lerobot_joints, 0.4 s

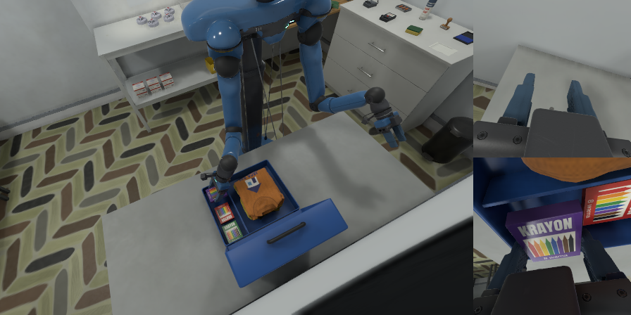R joints 30 5 116 -24 -106 -127, 387 -492 854, -2 -45 -90, 100 -4 0, 71. L joints 10 19 118 4 -82 -3, 651 299 1029, 82 8 -57, 10 -100 0, 46. Torso joints 619. Base. Camera 862 -534 1823, -52 20 -83, 46 88 -8
{"right_j1.pos": 29.6, "right_j2.pos": 4.6, "right_j3.pos": 116.0, "right_j4.pos": -24.5, "right_j5.pos": -106.3, "right_j6.pos": -127.1, "right_grip.pos": 76, "left_j1.pos": 9.7, "left_j2.pos": 18.6, "left_j3.pos": 118.3, "left_j4.pos": 3.5, "left_j5.pos": -81.9, "left_j6.pos": -2.9, "left_grip.pos": 49, "t1.pos": 618.5, "forward.pos": 0.0, "left.pos": 0.0, "turn_left.pos": 0.0}

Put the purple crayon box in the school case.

{"right_j1.pos": 29.9, "right_j2.pos": 4.1, "right_j3.pos": 114.7, "right_j4.pos": -23.8, "right_j5.pos": -105.0, "right_j6.pos": -126.6, "right_grip.pos": 73, "left_j1.pos": 9.7, "left_j2.pos": 18.6, "left_j3.pos": 118.3, "left_j4.pos": 3.5, "left_j5.pos": -81.9, "left_j6.pos": -2.9, "left_grip.pos": 49, "t1.pos": 618.6, "forward.pos": 0.0, "left.pos": 0.0, "turn_left.pos": 0.0}
